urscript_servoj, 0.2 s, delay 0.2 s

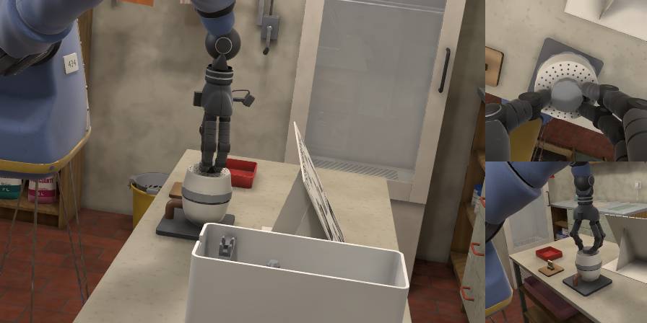R joints 132 38 -122 140 -63 18 -99, 507 -168 947, -1 0 -100, 28 -96 0, 37, tips 0 -31 176, 15 29 178, -15 27 178. Torso joints 575. Camera 624 -1886 1493, -2 95 -30, 99 6 11
servoj([2.3070, 0.6576, -2.1335, 2.4388, -1.1014, 0.3162, -1.7314])
rq_move(193)
set_thumb([0.000, -0.031, 0.176])
set_index([0.015, 0.029, 0.178])
set_middle([-0.015, 0.027, 0.178])
set_torso([0.575])

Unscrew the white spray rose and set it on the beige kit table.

servoj([2.3182, 0.6504, -2.1438, 2.4309, -1.0948, 0.3235, -2.5092])
rq_move(218)
set_thumb([0.000, -0.012, 0.170])
set_index([0.015, 0.014, 0.174])
set_middle([-0.015, 0.012, 0.174])
set_torso([0.573])
